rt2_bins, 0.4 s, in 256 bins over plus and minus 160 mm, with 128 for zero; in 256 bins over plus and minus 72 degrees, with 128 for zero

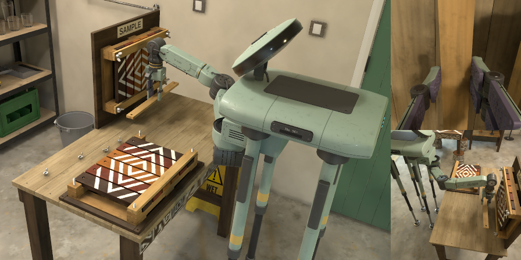R 748 -331 138, 1 -1 -100, 100 5 1, 35. Base. Camera -216 1241 1006, 37 -79 -49, -88 -46 7

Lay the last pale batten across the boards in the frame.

0 112 217 131 128 128 127 210 128 128 128
